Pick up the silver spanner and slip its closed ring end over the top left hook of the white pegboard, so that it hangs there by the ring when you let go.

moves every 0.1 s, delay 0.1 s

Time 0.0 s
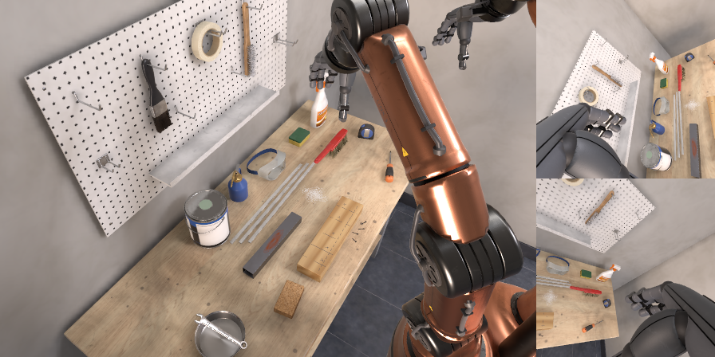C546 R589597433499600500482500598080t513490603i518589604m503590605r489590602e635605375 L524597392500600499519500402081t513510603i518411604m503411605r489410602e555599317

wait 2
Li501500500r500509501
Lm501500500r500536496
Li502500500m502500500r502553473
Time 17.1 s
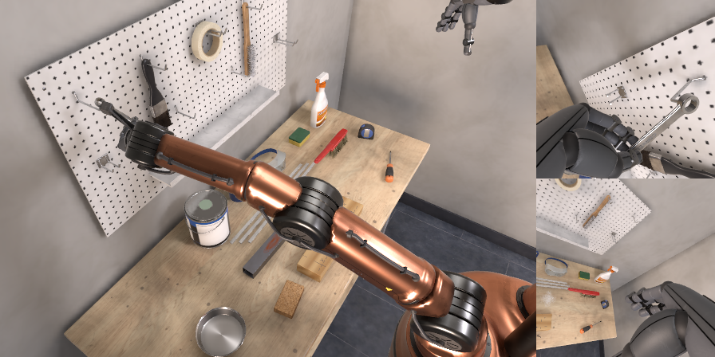C546 R588590434499600500482500598080t513490603i518589604m503590605r489590602e635598375 L421634424488504599558419510000t511465604i519453604m504453605r492463547e513624351

hold
hold
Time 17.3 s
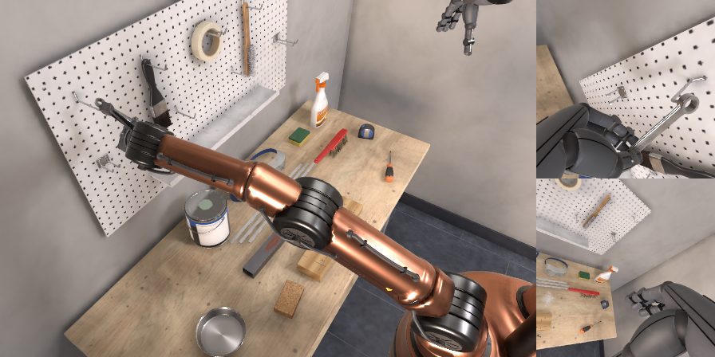C546 R588590434499600500482500598080t513490603i518589604m503590605r489590602e635598375 L421634424488504599558419510000t511465604i519453604m504453605r492463547e513624351

hold
L500500500501500501500
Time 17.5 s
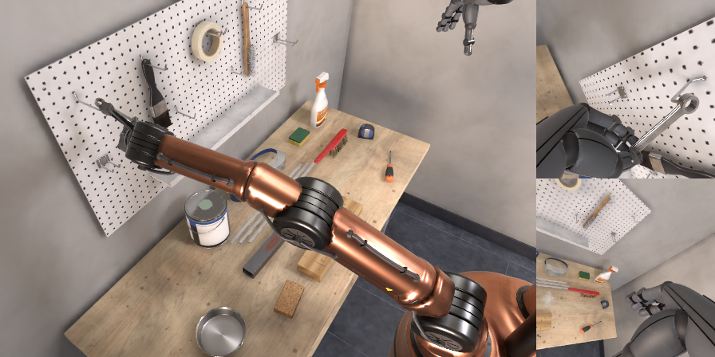C546 R588590434499600500482500598080t513490603i518589604m503590605r489590602e635598375 L421634424488504599558419510000t511465604i519453604m504453605r492463547e513624351

L500501501501499502500
L499502501
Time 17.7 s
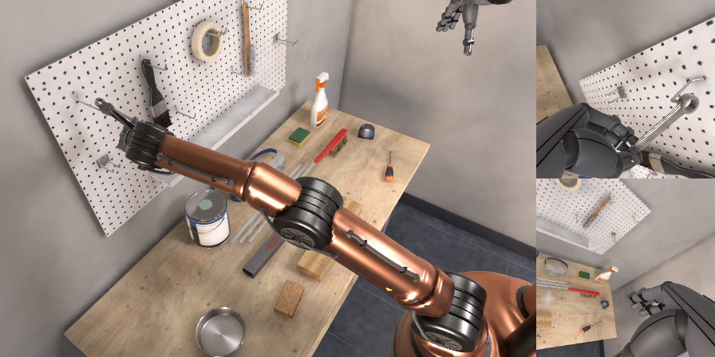C546 R588590434499600500482500598080t513490603i518589604m503590605r489590602e635598375 L421634424488504599558419510000t511465604i519453604m504453605r492463547e513624351

L499502501
L498504501
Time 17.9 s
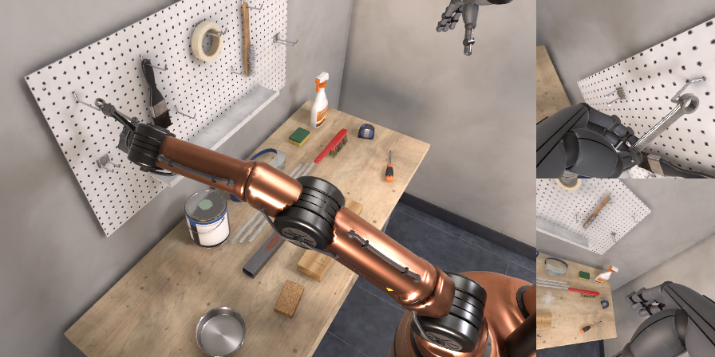C546 R588590433499600500482500598080t513490603i518589604m503590605r489590602e635598375 L421635424487503599559420510000t511465604i519453604m504453605r492463547e513624351

L498506501
L497507501501500502500
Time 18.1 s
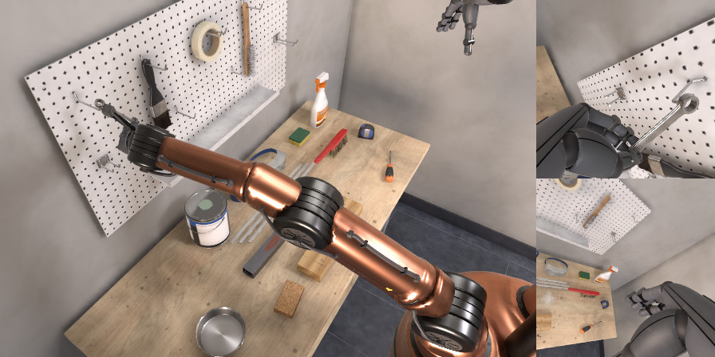C546 R588590434499600500482500598080t513490603i518589604m503590605r489590602e635598375 L420636425487503599559420510000t511465604i519453604m504453605r492463547e513624351

L497507501501500505500
L496508501501500508500t502485494i499507497
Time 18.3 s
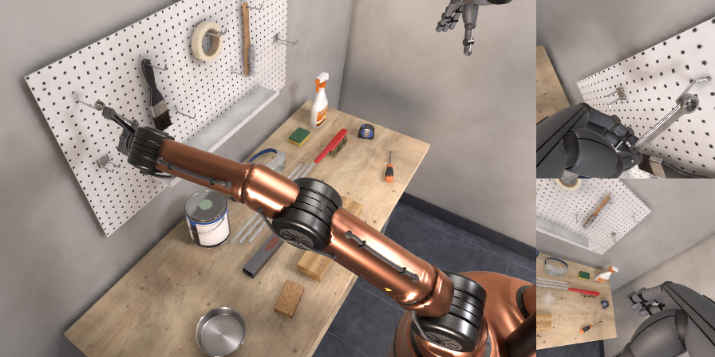C546 R588590434499600500482500598080t513490603i518589604m503590605r489590602e635598375 L419637425487503599560421510000t511465604i519453604m504453605r492463547e512625351

L494509501501499510500
L493510502501499511500
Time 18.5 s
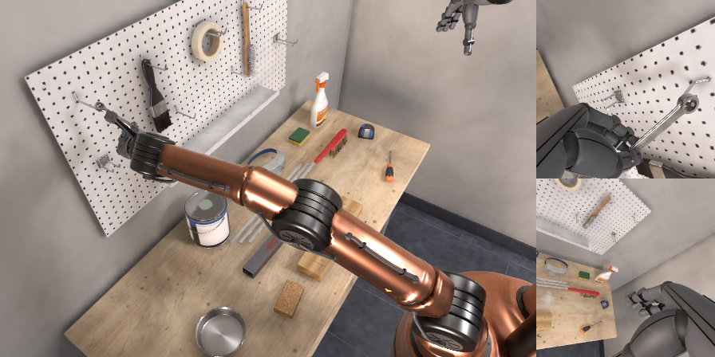C546 R588590434499600500482500598080t513490603i518589604m503590605r489590602e635598375 L419639425487501599564424509000t511465604i519453604m504453605r492463547e512624350

L492509502501500512500e494506491
L492509502501500513500e491510490
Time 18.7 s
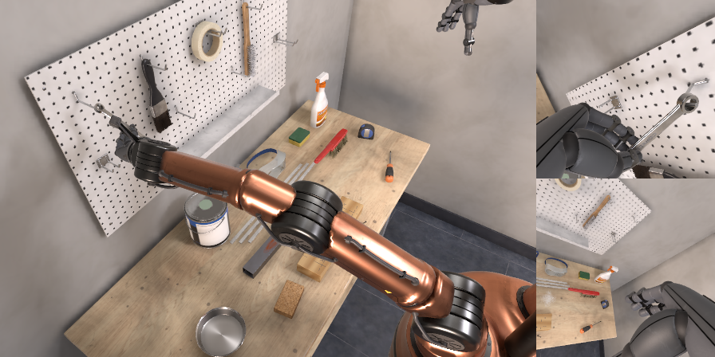C546 R588590434499600500482500598080t513490603i518589604m503590605r489590602e635598375 L417641426487499599570430509000t512465604i519453604m504453605r492463547e512625349

L491508501502500514500e491512490
L491508502502500514500e489515491
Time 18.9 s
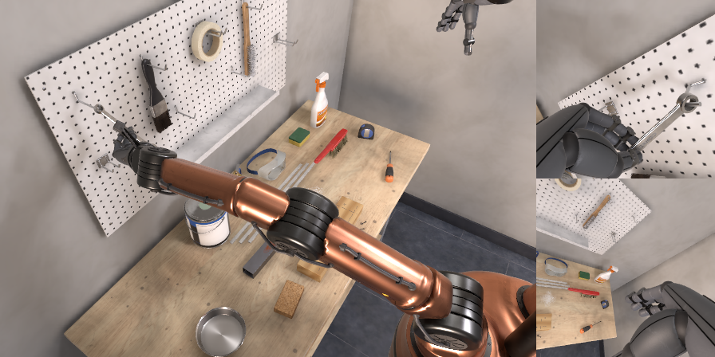C546 R588590434499600500482500598080t513490603i518589604m503590605r489590602e635598376 L415643426487497599577437508000t512465604i519453604m504453605r492463547e510627347

L490507503501500515500
L487506504501500515500
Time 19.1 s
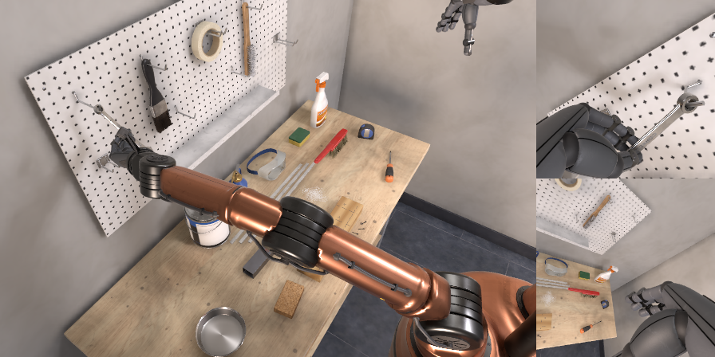C546 R588590434499600500482500598080t513490603i518589604m503590605r489590602e635598376 L413645427488494599583445507000t512465604i519453604m504453605r492463547e508630345

L484505505502500514500
L483505506502500511500
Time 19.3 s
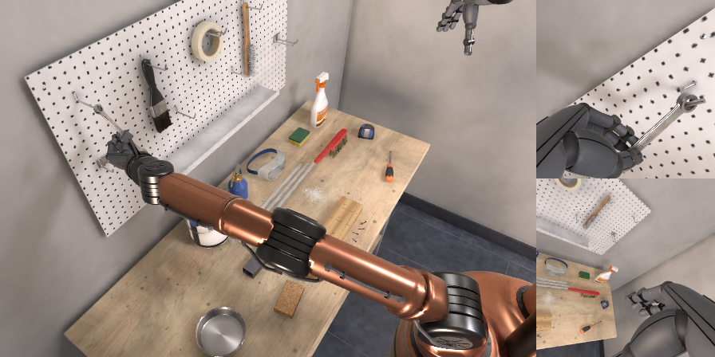C546 R589590433499600500482500598080t513490603i518589604m503590605r489590602e635598375 L411646428489493599589454507000t512465604i519453604m504453605r492463547e505635344

L485505505501500509500
R501500500 L492502504
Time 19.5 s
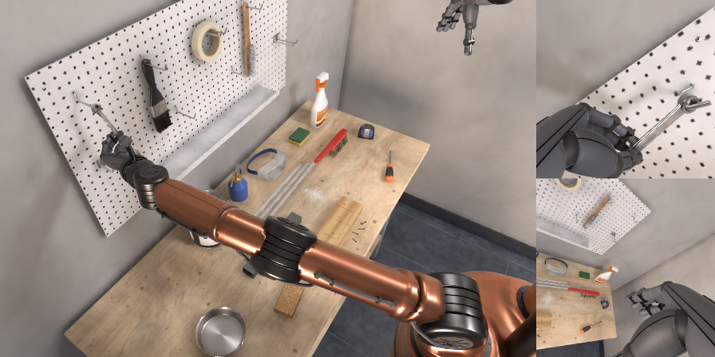C546 R588590433499600500482500598080t513490603i518589604m503590605r489590602e635598375 L407648429489490599592462506000t512465604i519453604m504453605r492463547e502643347

hold
hold
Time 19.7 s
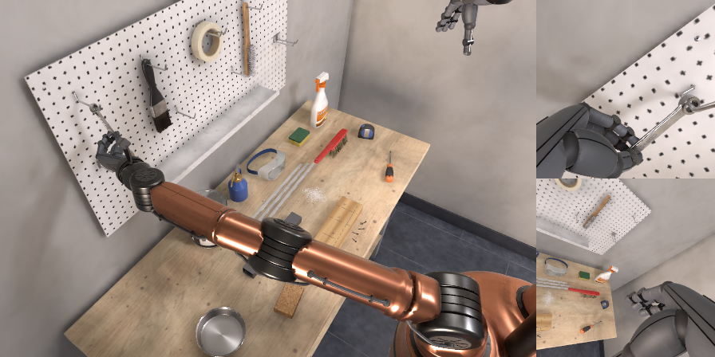C546 R588590434499600500482500598080t513490603i518589604m503590605r489590602e635598375 L404649430490490599594466506000t512465604i519453604m504453605r492463547e502647350

hold
hold
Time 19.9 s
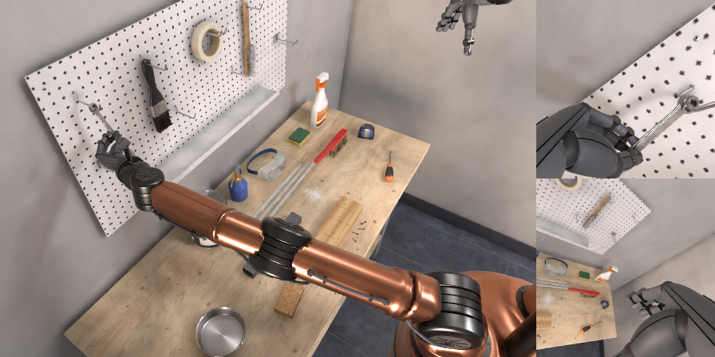C546 R588590434499600500482500598080t513490603i518589604m503590605r489590602e636598375 L405648430490490599594466506000t512465604i519453604m504454605r492463547e502647350

hold
Lt501492497i499503499m500505498
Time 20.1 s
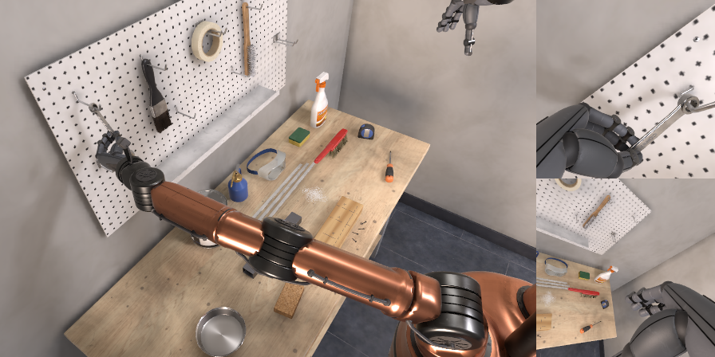C546 R588590433499600500482500598080t513490603i518589604m503590605r489590602e636598375 L405648430490489599594466506000t512465604i519453604m504454605r492463547e502647350

Lt501500500i500500501m500501500
Lt500502500i500498500m500498500
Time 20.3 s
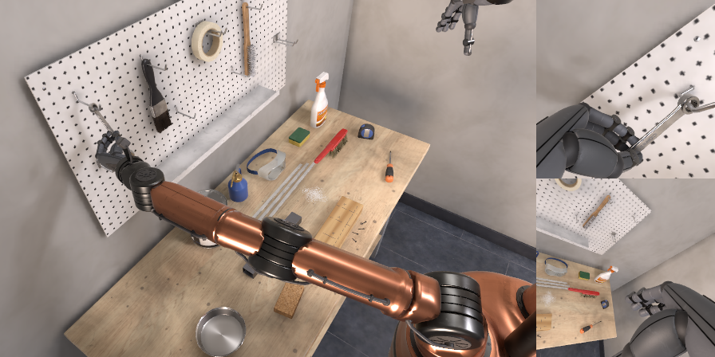C546 R588590434499600500482500598080t513490603i518589604m503590605r489590602e636598375 L405648430490489599594466506000t512466604i519453604m504453605r492463547e502647350

Lt500504500i500496500m500496500
Lt500512500i500489500m500489500r500501502
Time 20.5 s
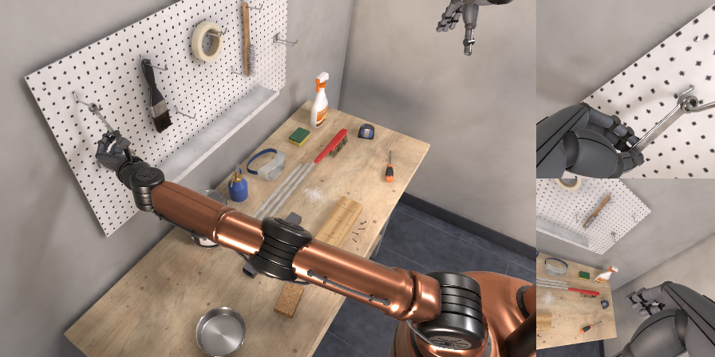C546 R588590434499600500482500598080t513490603i518589604m503590605r489590602e636598375 L405648430490489599594466506003t512467604i519452605m504453605r492463547e502647350

Lt500516500i501485501m500485500r500501504
Li501490500m501489500r500501504
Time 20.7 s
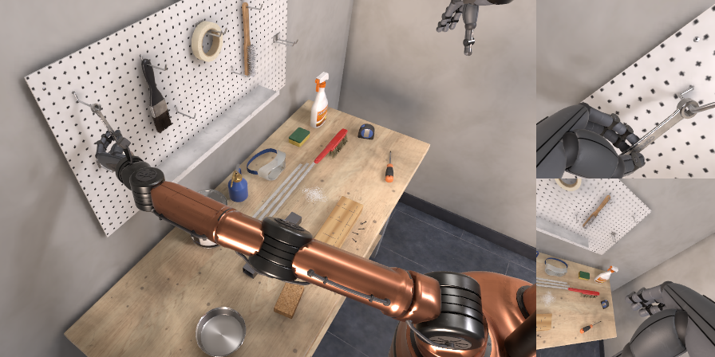C546 R588590434499600500482500598080t513490603i518589604m503590605r489590602e636598375 L405648430490489599594466506011t512471604i519448605m504448605r492464547e502647350

L501500500i500496500r500501505
Lt501503500i500499500r500501504
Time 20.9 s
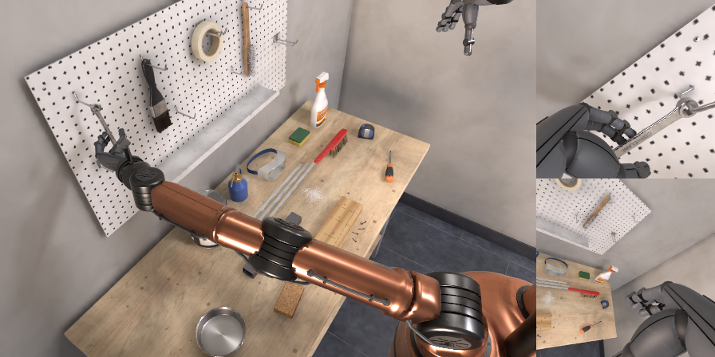C546 R588590434499600500482500598080t513490603i518589604m503590605r489590602e636598375 L405648430490489599594466506030t512481604i520438605m504438605r492465550e502647350

Lr500501504
L500500496t501504500i500496500m500496500
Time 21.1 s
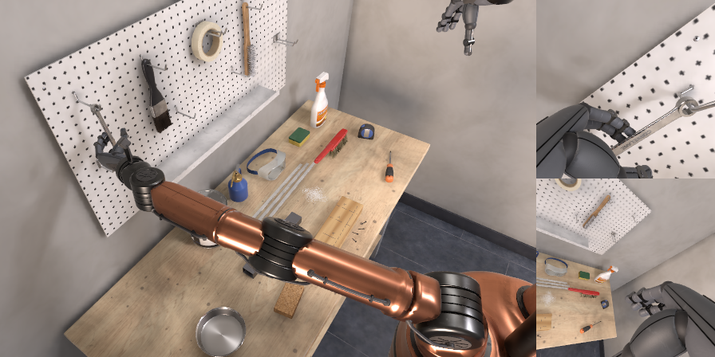C546 R588590434499600500482500598080t513490603i518589604m503590605r489590602e636598375 L405648430490489599594466506034t512484604i520438605m505437605r492465553e502647350

L501501489t500503500
L503502481t500504500i500496500m500496500
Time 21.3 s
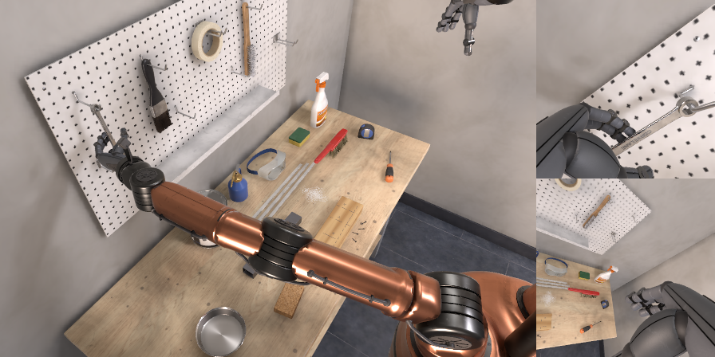C546 R588590434499600500482500598080t513490603i518589604m503590605r489590602e636598375 L405649430490489599594466506036t513485604i520437605m505436605r492466555e502647350

L507502474
L511503467
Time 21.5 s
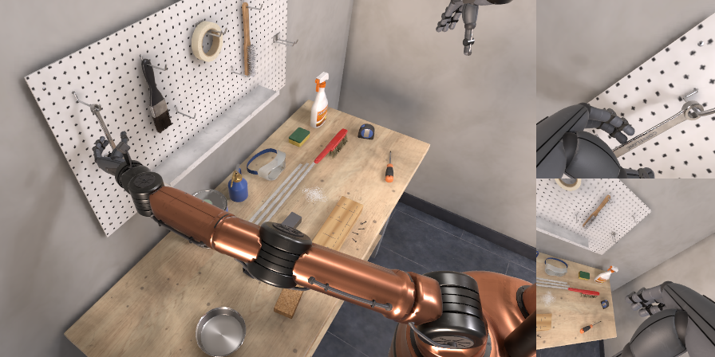C546 R588590434499600500482500598080t513490603i518589604m503590605r489590602e636598375 L405649426490489599594466506041t513487604i520434605m505433605r492466555e501645344

L515503462
L517503461
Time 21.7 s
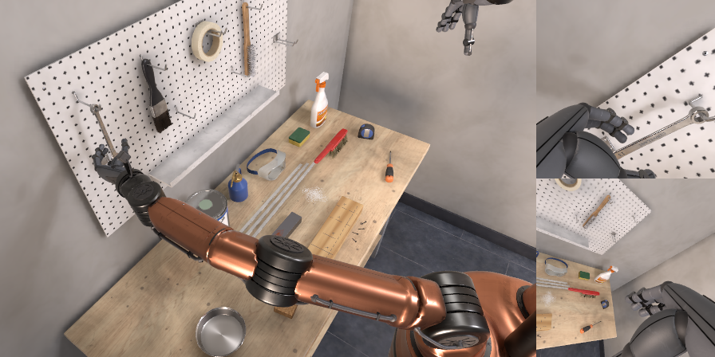C546 R588590434499600500482500598080t513490603i518589604m503590605r489590602e636598375 L407650419489489599594466506043t513488604i520433605m505432605r492466555e501643334

L518503463
L515502469
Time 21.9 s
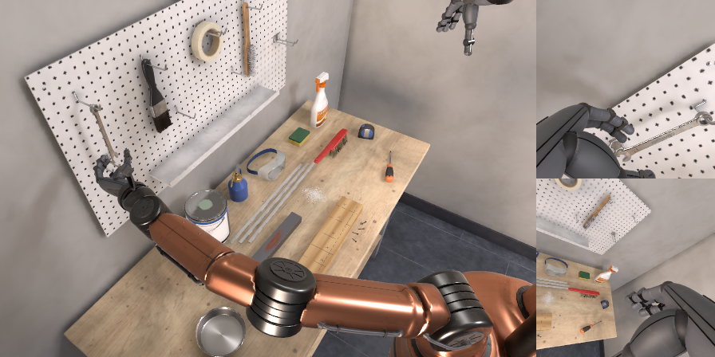C546 R588590433499600500482500598080t513490603i518589604m503590605r489590602e636598375 L411650410489489599594466507043t513488604i520433605m505432605r492466555e501642322

L511500477
L507501486
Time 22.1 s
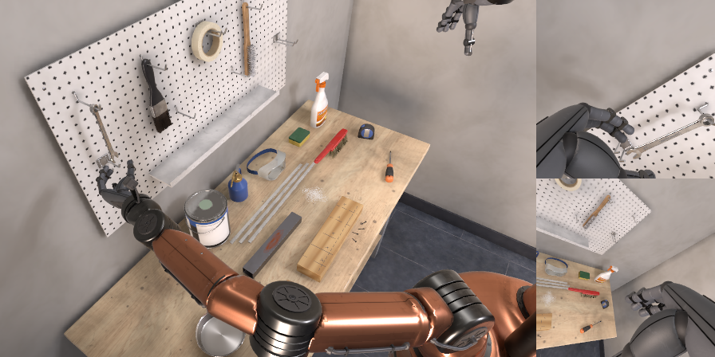C546 R589590433499600500482500598080t513490603i518589604m503590605r489590602e636598375 L414651403489489599594466506043t513488604i520433605m505432605r492466555e503643312

L503501494
hold
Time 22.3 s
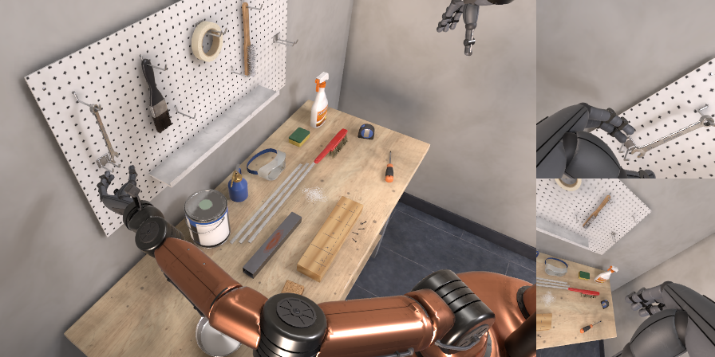C546 R589590433499600500482500598080t513490603i518589604m503590605r489590602e636598375 L416651400489489599594466506043t513488604i520433605m505432605r492466555e504643308

hold
hold
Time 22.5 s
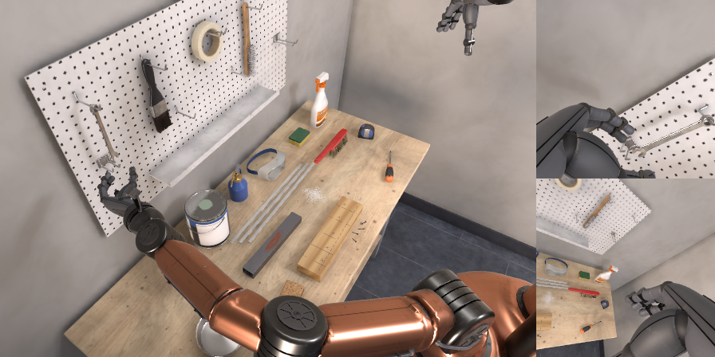C546 R588590434499600500482500598080t513490603i518589604m503590605r489590602e636598375 L416651400490489599594466506043t513488604i520433605m505432605r492466555e504643308

hold
hold
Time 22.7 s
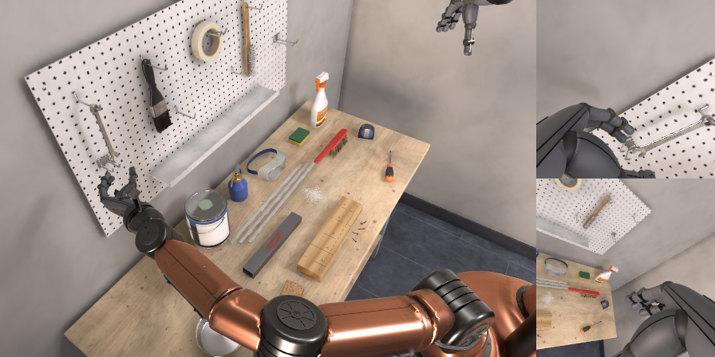C546 R588590434499600500482500598080t513490603i518589604m503590605r489590602e636598375 L416651400490489599594466506043t513488604i520433605m505432605r492466555e504643308

hold
hold
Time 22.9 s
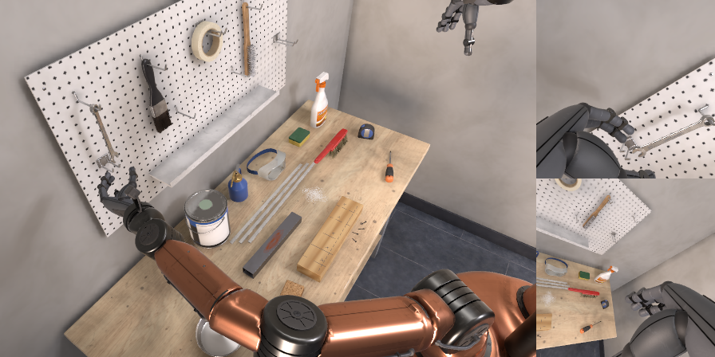C546 R588590433499600500482500598080t513490603i518589604m503590605r489590602e636598375 L416651400490489599594466506043t513488604i520433605m505432605r492466555e504643308

hold
hold
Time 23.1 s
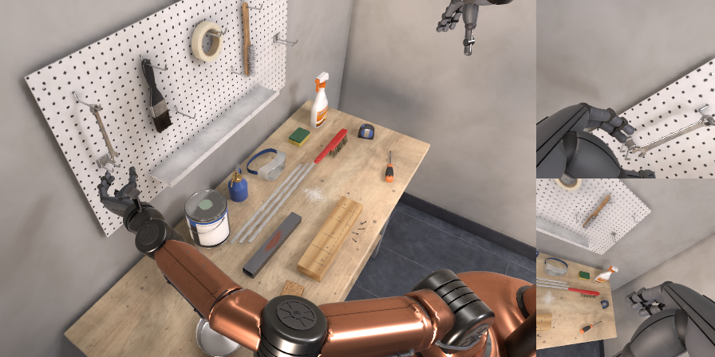C546 R588590434499600500482500598080t513490603i518589604m503590605r489590602e636598375 L416651400490489599594466506043t513488604i520433605m505432605r492466555e504643308

hold
hold
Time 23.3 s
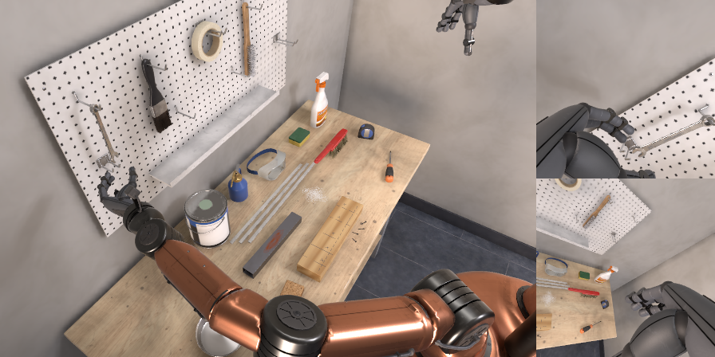C546 R588590434499600500482500598080t513490603i518589604m503590605r489590602e636598375 L416651400490489599594466506043t513488604i520433605m505432605r492466555e504643308

hold
hold
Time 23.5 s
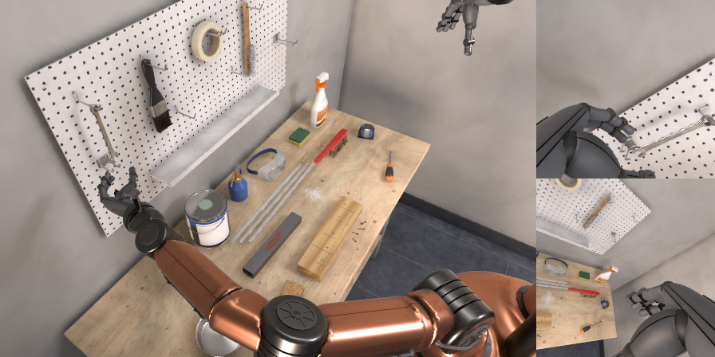C546 R588590433499600500482500598080t513490603i518589604m503590605r489590602e636598375 L416651400490489599594466506043t513488604i520433605m505432605r492466555e504643308

hold
hold
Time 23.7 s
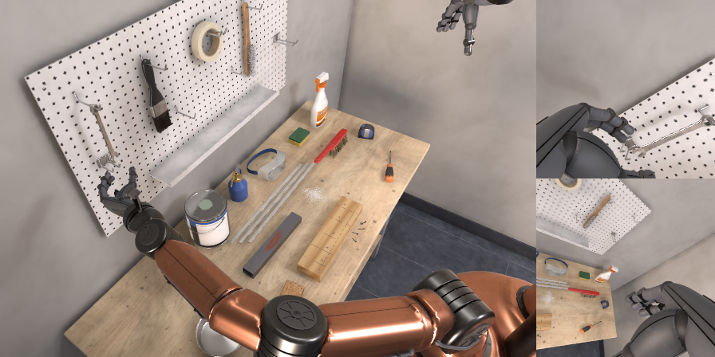C546 R588590433499600500482500598080t513490603i518589604m503590605r489590602e636598375 L416651400490489599594466506043t513488604i520433605m505432605r492466555e504643308

done
